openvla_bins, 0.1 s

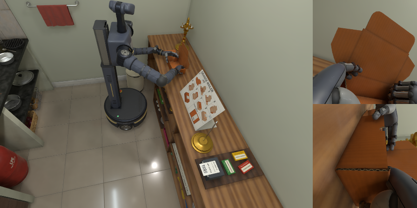R 258 -320 1708, 66 28 70, -11 -88 46, 9, tips 12 42 123, 21 67 124, 4 66 125, -12 68 122, -28 70 109. L 167 -470 1759, 44 87 -23, -89 46 1, 96, tips 16 11 123, 21 -115 119, 4 -116 120, -13 -116 117, -29 -113 96. Base. Camera 1186, 7 -59 -80

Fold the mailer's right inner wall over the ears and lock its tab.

128 128 128 128 128 128 0 128 128 128 128 128 128 128 128 128 128 128 128 128 128 128 128 128 128 128 128 128 255 128 128 128 128 128 128 128 128 128 128 128 128 128 128 128 128 128 128
